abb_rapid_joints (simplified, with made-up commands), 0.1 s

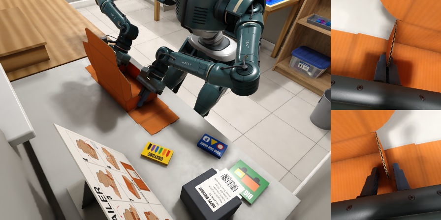R joints 78 38 -98 119 38 -79 90, 480 -115 28, 59 -1 -81, -2 -100 0, 30. L joints 75 38 -96 119 34 -78 88, 485 109 25, 62 -2 -78, -3 -100 0, 2. Torso joints 265. Base. Camera 861 638 653, -49 -49 -72, -74 67 5
T_ROB_R: MoveAbsJ [78.1,37.9,-97.5,118.7,38.1,-79.5,89.9], v10, fine, tool0;
T_ROB_R: g_MoveTo 30.1;
T_ROB_L: MoveAbsJ [75.5,38.0,-96.3,118.7,33.6,-78.4,87.7], v10, fine, tool0;
T_ROB_L: g_MoveTo 2.3;
Set_torso [264.8];
Set_base [0.0,0.0,0.0];

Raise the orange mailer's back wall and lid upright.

T_ROB_R: MoveAbsJ [78.8,39.6,-97.0,119.9,39.1,-79.4,89.0], v80, fine, tool0;
T_ROB_R: g_MoveTo 44.1;
T_ROB_L: MoveAbsJ [75.4,37.9,-96.3,118.6,33.6,-78.3,87.7], v20, fine, tool0;
T_ROB_L: g_MoveTo 0.4;
